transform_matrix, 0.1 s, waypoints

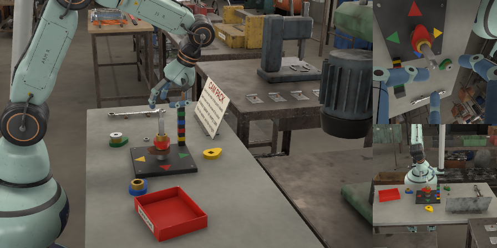R 356 66 199, -38 21 -90, -79 44 43, 60, tips 0 -18 133, 42 24 146, -42 24 146. Base. Camera 186 -1155 640, 17 91 -38, 98 -19 0
matrix: -0.489 -0.787 -0.376 0.356 -0.873 0.440 0.212 0.066 -0.002 0.432 -0.902 0.199; gripper: 0.060; thumb: 0.000 -0.018 0.133; index: 0.042 0.024 0.146; middle: -0.042 0.024 0.146
base: 0.000 0.000 0.000

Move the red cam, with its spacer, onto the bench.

matrix: -0.497 -0.785 -0.370 0.356 -0.868 0.449 0.213 0.067 -0.001 0.427 -0.904 0.180; index: 0.041 0.024 0.146; middle: -0.041 0.024 0.146
base: 0.000 0.000 -0.001
